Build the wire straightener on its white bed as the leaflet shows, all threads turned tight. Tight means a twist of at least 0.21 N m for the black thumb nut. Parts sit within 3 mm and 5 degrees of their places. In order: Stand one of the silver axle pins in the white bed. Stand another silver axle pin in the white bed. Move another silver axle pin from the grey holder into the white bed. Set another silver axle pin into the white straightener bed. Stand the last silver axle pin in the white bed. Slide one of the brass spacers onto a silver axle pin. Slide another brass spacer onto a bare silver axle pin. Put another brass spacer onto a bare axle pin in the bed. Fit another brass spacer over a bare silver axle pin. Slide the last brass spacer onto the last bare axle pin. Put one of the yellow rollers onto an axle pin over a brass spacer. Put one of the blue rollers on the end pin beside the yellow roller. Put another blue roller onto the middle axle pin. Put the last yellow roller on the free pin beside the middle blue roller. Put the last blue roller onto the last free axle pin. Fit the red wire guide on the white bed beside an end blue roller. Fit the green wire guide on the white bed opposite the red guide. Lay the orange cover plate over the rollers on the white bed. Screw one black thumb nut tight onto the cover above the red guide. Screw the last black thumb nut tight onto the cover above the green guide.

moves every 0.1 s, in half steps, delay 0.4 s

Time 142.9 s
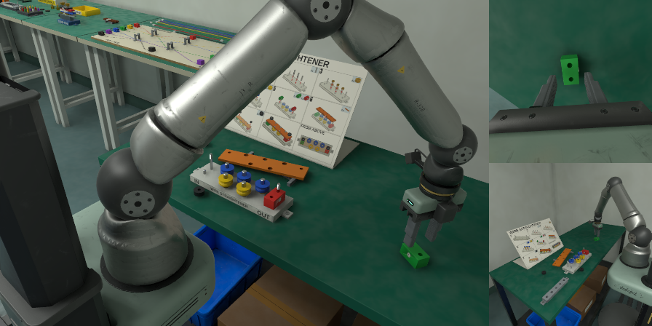C532 R593644400500600500595500532044e524526395

R500538500
R500522500
hold
hold
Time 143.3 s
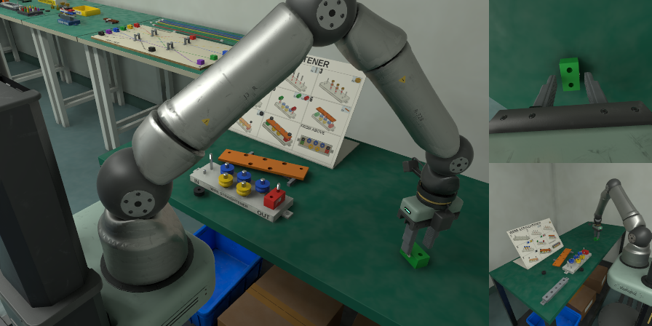C532 R593652400500600500595500531044e528530395

R500500502500500500460
R500500502500500500460
R500500500500500500463
hold
R498496500
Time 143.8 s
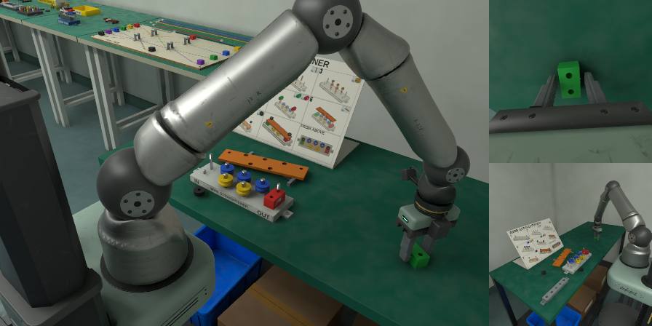C532 R593654400500600500595500531044e529532396

R496478504
R487456509500502500500
R464444523500510500500
R440444537500516502500
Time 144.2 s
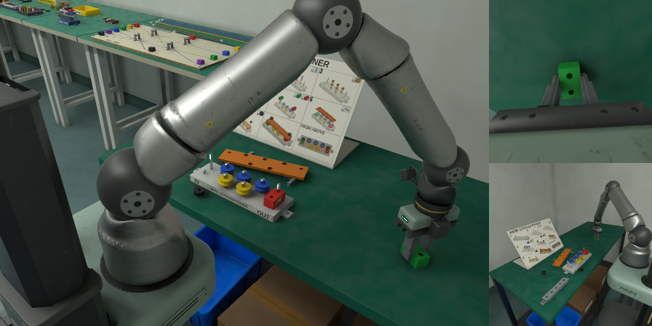C532 R593654400500600500595500531029e529532396

R427452548498518502500
R421464553498518500500
R417472555500520500500e433460530
R415478554500520502500
